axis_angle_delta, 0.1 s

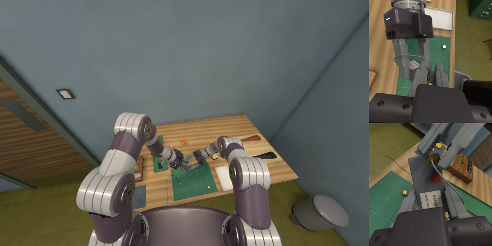R 419 -8 158, -36 84 -40, 63 54 56, 49. L 390 -6 223, 6 -65 -76, -99 -14 4, 16. Base. Camera 26 1 914, 72 1 -69, 2 -100 0

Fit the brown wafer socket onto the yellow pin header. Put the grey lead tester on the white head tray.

right position: 0.0 0.0 0.0; gripper: 3.9
left position: -0.1 0.5 0.6
base: 0.0 0.0 0.0
